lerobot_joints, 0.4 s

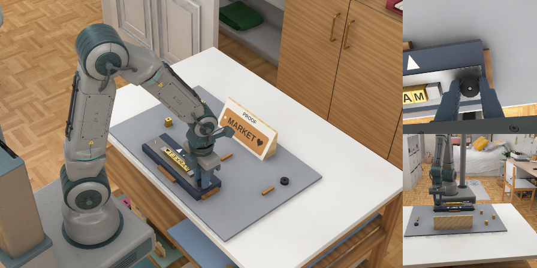R joints 27 7 6 138 -1 34 168, 356 -117 53, 1 0 -100, -15 -99 0, 24. Torso joints 439. Camera -438 -921 1218, 53 54 -66, 71 -70 0
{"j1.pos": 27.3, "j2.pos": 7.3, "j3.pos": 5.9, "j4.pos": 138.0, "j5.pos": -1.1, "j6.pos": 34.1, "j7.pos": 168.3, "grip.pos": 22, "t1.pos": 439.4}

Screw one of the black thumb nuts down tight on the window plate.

{"j1.pos": 18.3, "j2.pos": 7.4, "j3.pos": -3.6, "j4.pos": 137.8, "j5.pos": 1.2, "j6.pos": 34.4, "j7.pos": 174.1, "grip.pos": 0, "t1.pos": 439.4}
